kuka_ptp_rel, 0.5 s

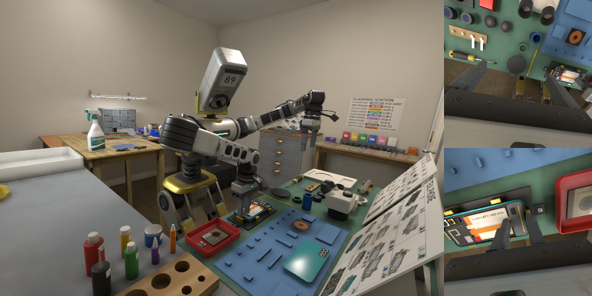R joints 105 36 -114 125 -89 71 -91, 332 -112 39, 0 0 -100, -5 -100 0, 30. L joints 124 49 -100 99 -66 102 -129, 419 228 257, 0 0 -100, 0 -100 0, 110. Torso joints 337. Base. Camera 707 -707 430, -63 75 -22, 76 65 6

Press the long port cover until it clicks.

R: PTP_REL {A1 0.26, A2 0.14, A3 0.26, A4 -0.10, A5 0.46, A6 0.28, A7 -0.83}
